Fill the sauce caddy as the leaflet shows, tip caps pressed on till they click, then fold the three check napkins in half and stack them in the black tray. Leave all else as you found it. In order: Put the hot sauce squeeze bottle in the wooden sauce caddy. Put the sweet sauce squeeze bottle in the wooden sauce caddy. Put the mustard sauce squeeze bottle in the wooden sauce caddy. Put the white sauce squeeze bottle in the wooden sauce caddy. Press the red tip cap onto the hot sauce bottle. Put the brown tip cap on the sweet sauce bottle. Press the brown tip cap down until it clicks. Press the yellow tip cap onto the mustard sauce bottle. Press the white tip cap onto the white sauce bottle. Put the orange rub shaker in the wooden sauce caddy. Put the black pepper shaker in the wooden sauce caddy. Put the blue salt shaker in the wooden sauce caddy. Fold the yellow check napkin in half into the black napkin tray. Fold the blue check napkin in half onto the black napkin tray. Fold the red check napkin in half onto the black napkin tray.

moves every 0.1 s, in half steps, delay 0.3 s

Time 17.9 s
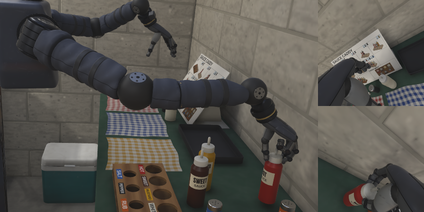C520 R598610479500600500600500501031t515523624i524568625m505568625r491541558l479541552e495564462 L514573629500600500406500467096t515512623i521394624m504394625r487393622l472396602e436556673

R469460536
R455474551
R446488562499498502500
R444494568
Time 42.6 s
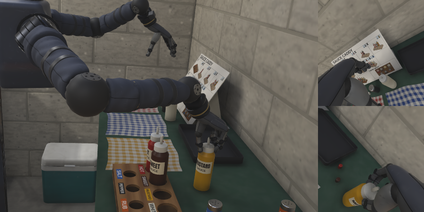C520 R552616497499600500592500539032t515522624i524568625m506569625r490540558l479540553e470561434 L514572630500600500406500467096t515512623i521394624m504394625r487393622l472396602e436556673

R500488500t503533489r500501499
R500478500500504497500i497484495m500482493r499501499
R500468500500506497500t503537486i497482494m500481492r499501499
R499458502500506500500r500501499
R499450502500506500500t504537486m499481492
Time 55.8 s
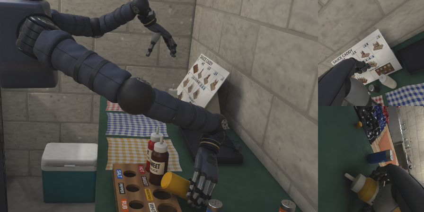C520 R541643472453588491518500402075t515502624i521592626m504592625r488593622l472593607e495569464 L514572630500600500406500467096t515512623i521394624m504394625r487393622l472396602e436556673

Rt500505500i500496500m500495500r500495500l500494500
Rt500505500i500495500m500495500r500495500l500494500
Rt500504500i500495500m500495500r500495500l501494500
Rt500504500i500495500m500495500r500495500l501494500
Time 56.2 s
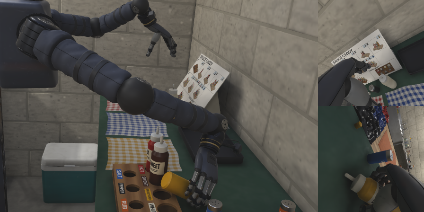C520 R541643472453588491518500402061t515509624i521586626m504585626r488586622l472580609e495569464 L514572630500600500406500467096t515512623i521394624m504394625r487393622l472396602e436556673

Rt500504500i500495500m500495500r500495500l500499500
Rt500499500i500495500m500495500r500495500l500501500
Ri500495500m500495500r500495500
Ri500495500m500495500r500495500
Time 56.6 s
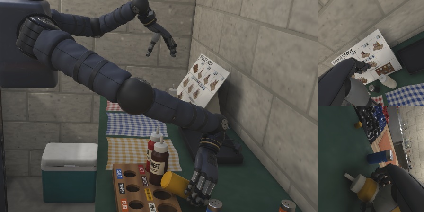C520 R541643472453588491518500402051t515514624i521580626m504579626r488579622l472574609e495569464 L514572629500600500406500467096t515512623i521394624m504394625r487393622l472396602e436556672

Ri500495500m500495500r500495500
Ri500494500m500494500r500495500
Ri500494500m500500499r499500500
Rt500510499i500497499m500499499r500499500l500499500
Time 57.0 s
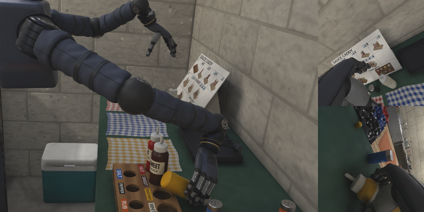C520 R541643472453588491518500402046t515512624i521574626m504573626r488574622l472575609e495569464 L514572629500600500406500467096t515512623i521394624m504394625r487393622l472396602e436556673

Rt501522497i500493498m500496498r500497499
Rt502531494i500488496m500492498l500498500
Rt501529494i499485496m500491498r500495499l500498500
Rt501529493i499483495m500489497l500498500
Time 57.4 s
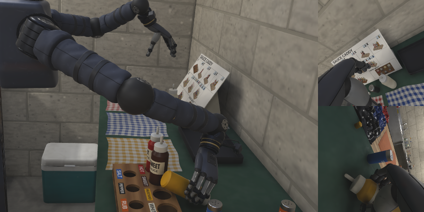C520 R541643472453588491518500402043t516513624i521571626m504571625r488572622l472575609e495569464 L514572630500600500406500467096t515512623i521394624m504394625r487393622l472396602e436556673

Rl500498500
Rt500528494i500483496m500490497
Rl500498500
hold
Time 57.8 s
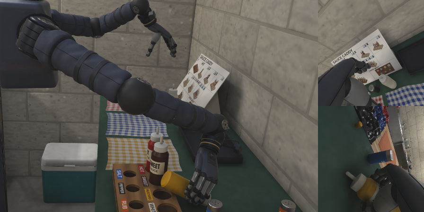C520 R541644472452588491518500402040t517516624i521571625m504571625r487571622l472573609e495569464 L514572629500600500406500467096t515512623i521394624m504394625r487393622l472396602e436556673

hold
Rt499529493l501498500
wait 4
R499498502t498529493r501496499l500499500
hold
hold
hold
R498494499
R498488499
R500484500t497529493
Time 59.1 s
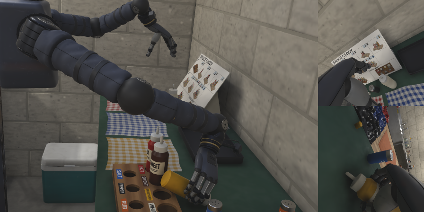C520 R541644472453588491518500402040t517516624i521571625m504570625r488570622l472570609e495569464 L514572629500600500406500467096t515512623i521394624m504394625r487393622l472396602e436556673

R503480500
R503474500
R503470500
R503466500
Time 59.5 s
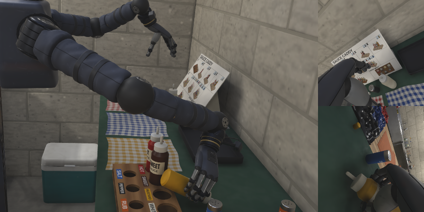C520 R541641472453588491518500402040t516516624i521571625m504570625r488571622l472570609e494568464 L514572629500600500406500467096t515512623i521394624m504394625r487393622l472396602e436556672

R502462497
R502462497
R504466498e505474497
R503470500e507470498
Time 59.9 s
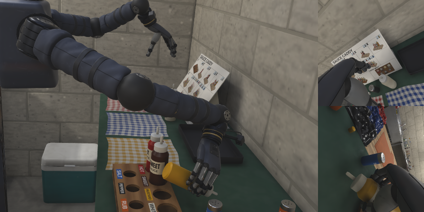C520 R542635472453588491518500402040t516516624i521571625m504570625r488571622l472571609e495566462 L514572629500600500406500467096t515512623i521394624m504394625r487393622l472396602e436556672

R503472500499500502500e504474498
R501476498e503482500
R501482498e500488500
Re500494500
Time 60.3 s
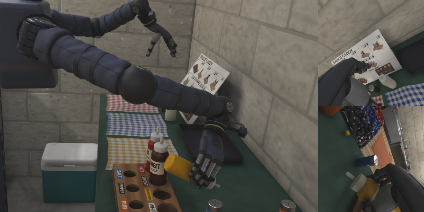C520 R543629472453588491518500402040t516516624i521571625m504570625r488571622l472571609e495561461 L514573629500600500406500467096t515512623i521394624m504394625r487393622l472396602e436556672

R500496500
hold
hold
R498496499501500498500
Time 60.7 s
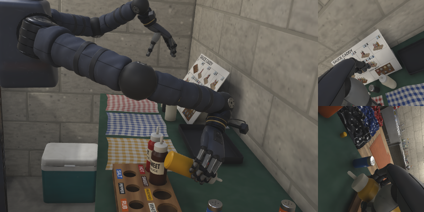C520 R543626471452587491518500402039t515516624i521570625m504570625r488571622l472570609e496558461 L514573629500600500406500467096t515512623i521394624m504394625r487393622l472396602e436556673

R498492499504498495500e496488489
R497488498505496494500e494478482
R496486499506496492500e492476478
R497486498506496489500
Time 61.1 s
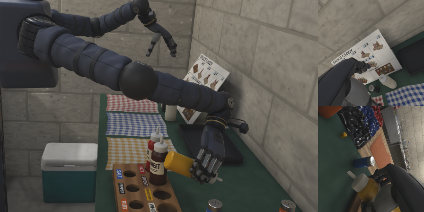C520 R543626471453588491518500402039t515516624i521570625m504570625r488571622l472570609e495558460 L514573630500600500406500467096t515512623i521394624m504394625r487393622l472396602e436556673

R495482496508494486500
R494478495510492485500
R494476495511492483500
R495474493513492480500
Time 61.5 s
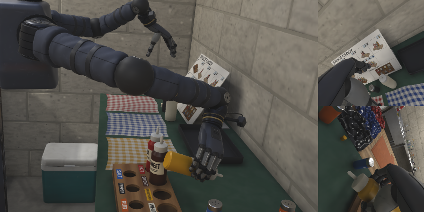C520 R543623471460591494522503402039t515516624i521570625m504570625r488571622l472570609e493554456 L514573630500600500406500467096t515512623i521394624m504394625r487393622l472396602e436557672

R493472492515490478500
R493470492516490477500
R493470492516490477500
R492470491515490478500
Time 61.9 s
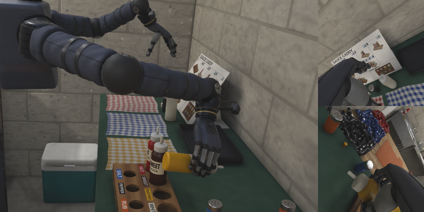C520 R542619470474596500529508405039t515516624i521570625m504570625r488571622l472570609e487551447 L514572629500600500406500467096t515512623i521394624m504394625r487393622l472396602e436557672

R492472491513490477500
R493472492513490477500
R493472492516490477500
R493472492516490477500
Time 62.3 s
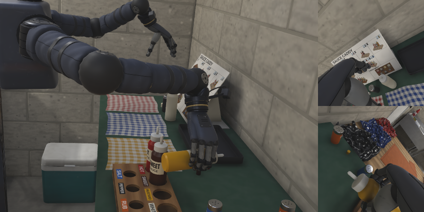C520 R541613468491599510538513408039t515516624i521570625m504570625r488571622l472570609e476549436 L514572629500600500406500467096t515512623i521394624m504394625r487393622l472396602e436557672

R493472492515490478500
R493472492515490478500
R493472492514490476500
R492474491514490476500
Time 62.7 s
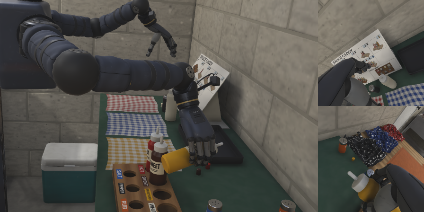C520 R541607467507598520547515413039t515516624i521569625m504570625r488571622l472570609e465547428 L514572629500600500406500467096t515512623i521394624m504394625r487393622l472396602e436557672

R492474491515490478500
R493472492515490478500e441488484
R493474492514490476500
R493476492514490476500
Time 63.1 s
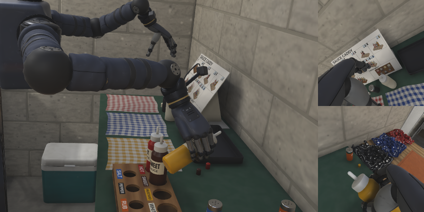C520 R540602466522592532556515419039t514516624i521569625m504570625r488571622l472571609e452546423 L514572629500600500406500467096t515512623i521394624m504394625r487393622l472396602e436557672

R493476492515490478500
R493480492515490478500
R492486491515488478500t501529493i499486496m501490497r500495499l499498500
R488492493516488480500
